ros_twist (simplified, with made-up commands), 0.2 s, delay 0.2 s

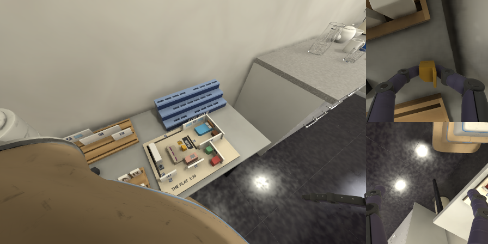R 281 -301 280, 0 0 -100, 0 100 0, 126, tips 0 -74 146, 0 74 147. L -134 607 41, -8 -7 -99, -68 73 0, 17, tips 0 18 145, 0 -16 146. Base. Head 29 52. Camera 80 38 662, 54 30 -79, 48 -88 0

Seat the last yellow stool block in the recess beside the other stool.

right_twist: {linear: {x: -0.001, y: -0.002, z: 0.000}, angular: {x: 0.00, y: 0.00, z: 0.00}}
right_gripper: {position: 0.126}
right_thumb: {thumb_x: 0.000, thumb_y: 0.000, thumb_z: 0.000}
right_index: {index_x: 0.000, index_y: 0.000, index_z: 0.000}
left_twist: {linear: {x: 0.112, y: -0.040, z: 0.078}, angular: {x: 0.01, y: 0.01, z: 0.04}}
left_gripper: {position: 0.003}
left_thumb: {thumb_x: 0.000, thumb_y: 0.000, thumb_z: 0.000}
left_index: {index_x: 0.000, index_y: 0.000, index_z: 0.000}
cmd_vel: {linear: {x: 0.000, y: 0.000}, angular: {z: 0.00}}
head: {pan: 0.00, tilt: 0.00}
